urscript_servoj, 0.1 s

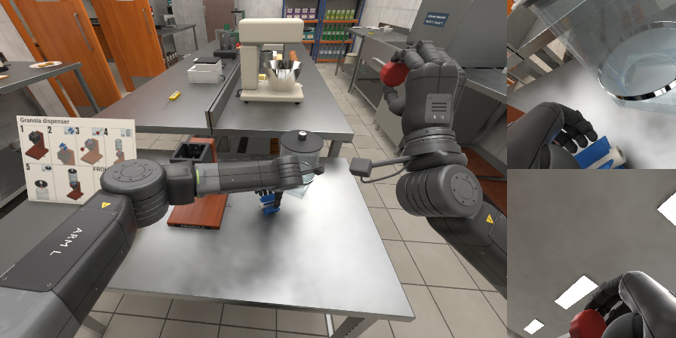R joints 52 46 -35 127 -37 -50 75, 547 -212 454, 100 1 1, -1 0 100, 34, tips 15 22 124, 21 71 125, 4 71 125, -12 64 122, -28 66 109. L joints 89 6 -97 73 49 -83 96, 595 -8 55, 0 0 -100, -92 -38 0, 48, tips 15 -15 124, 21 -78 125, 4 -79 125, -13 -78 122, -28 -81 110. Torso joints 242. Base. Head 5 34. Camera 125 6 561, 77 8 -63, 9 -100 -1
servoj([0.9064, 0.7972, -0.6103, 2.2204, -0.6481, -0.8786, 1.3127]) # right
rq_move(166) # right
set_thumb([0.015, 0.022, 0.124]) # right
set_index([0.021, 0.071, 0.125]) # right
set_middle([0.004, 0.071, 0.125]) # right
set_ring([-0.012, 0.064, 0.122]) # right
set_little([-0.028, 0.066, 0.109]) # right
servoj([1.5468, 0.1020, -1.6907, 1.2760, 0.8543, -1.4487, 1.6759]) # left
rq_move(128) # left
set_thumb([0.015, -0.015, 0.124]) # left
set_index([0.021, -0.078, 0.125]) # left
set_middle([0.004, -0.079, 0.125]) # left
set_ring([-0.013, -0.078, 0.122]) # left
set_little([-0.028, -0.081, 0.110]) # left
set_torso([0.242])
set_base([0.000, 0.000, 0.0000])
set_head([0.0902, 0.5973])

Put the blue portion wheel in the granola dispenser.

servoj([0.9059, 0.7972, -0.6100, 2.2202, -0.6491, -0.8781, 1.3134]) # right
rq_move(206) # right
set_thumb([0.019, 0.058, 0.111]) # right
set_index([0.020, 0.047, 0.117]) # right
set_middle([0.005, 0.058, 0.120]) # right
servoj([1.5496, 0.0975, -1.6932, 1.2758, 0.8559, -1.4531, 1.6670]) # left
rq_move(145) # left
set_thumb([0.015, -0.021, 0.124]) # left
set_index([0.021, -0.072, 0.125]) # left
set_middle([0.004, -0.074, 0.125]) # left
set_ring([-0.013, -0.072, 0.122]) # left
set_little([-0.028, -0.077, 0.110]) # left
set_base([0.000, 0.000, 0.0002])
